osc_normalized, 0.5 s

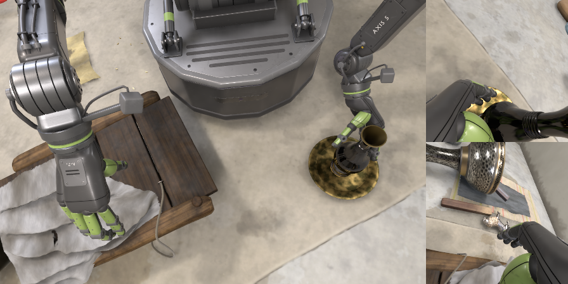R 527 -228 338, 0 0 -100, 100 0 0, 96, tips 15 -12 123, 21 106 124, 4 106 125, -13 107 122, -28 104 102. L 394 278 103, 77 -43 -48, -19 -86 47, 96, tips 15 12 123, 21 -106 124, 4 -106 125, -12 -107 122, -28 -104 103. Camera 625 -6 800, -38 -11 -92, 3 99 -13

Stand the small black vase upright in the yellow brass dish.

[0.000, 0.000, 0.000, 0.000, 0.000, 0.000, -1.00, 0.000, 0.000, 0.000, 0.000, 0.000, 0.000, 0.000, 0.000, 0.000, 0.000, 0.000, 0.000, 0.000, 0.000, 0.000, -0.310, 0.168, 0.178, 0.000, 0.000, 0.000, -1.00, 0.000, 0.000, 0.000, 0.000, 0.000, 0.000, 0.000, 0.000, 0.000, 0.000, 0.000, 0.000, 0.000, 0.000, 0.000]
